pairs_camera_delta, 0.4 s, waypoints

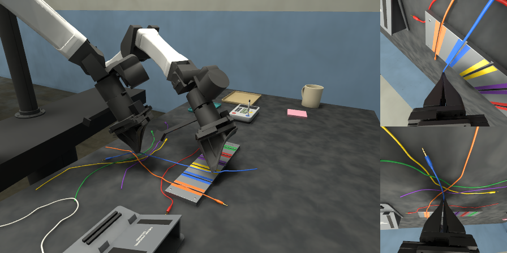R -145 61 652, 48 84 26, 39 -47 80, 2. L 52 96 570, 40 87 -30, 4 31 95, 0. Camera 361, 2 -92 -40

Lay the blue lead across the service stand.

R: position x=+13 y=+8 z=-4 rotation rx=+0.1 ry=+5.2 rz=+2.2 grip=-1 | L: position x=+11 y=+17 z=-6 rotation rx=-3.3 ry=+3.3 rz=+1.4
